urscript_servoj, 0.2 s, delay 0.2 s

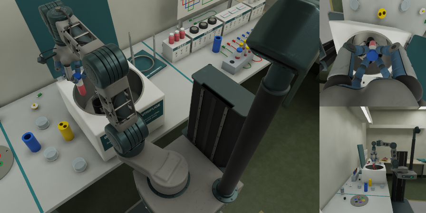R joints 71 16 2 91 5 88 36, 124 -487 367, 0 0 -100, -61 -79 0, 30, tips 0 -25 157, 24 0 157, 0 23 157, -25 0 157. Torso joints 591. Base. Camera 326 292 1053, -40 -50 -77, -78 63 -1
servoj([1.2391, 0.2806, 0.0285, 1.5804, 0.0909, 1.5351, 0.6214])
rq_move(208)
set_thumb([0.000, -0.025, 0.157])
set_index([0.024, 0.000, 0.157])
set_middle([0.000, 0.023, 0.157])
set_ring([-0.025, 0.000, 0.157])
set_torso([0.591])
set_base([0.000, 0.000, 0.0000])

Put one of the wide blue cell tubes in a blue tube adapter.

servoj([1.2399, 0.2968, 0.0272, 1.5806, 0.0405, 1.5361, 0.6552])
rq_move(233)
set_thumb([0.000, -0.019, 0.155])
set_index([0.016, 0.000, 0.154])
set_middle([-0.001, 0.013, 0.153])
set_ring([-0.016, 0.000, 0.153])
set_base([0.062, 0.000, 0.0010])
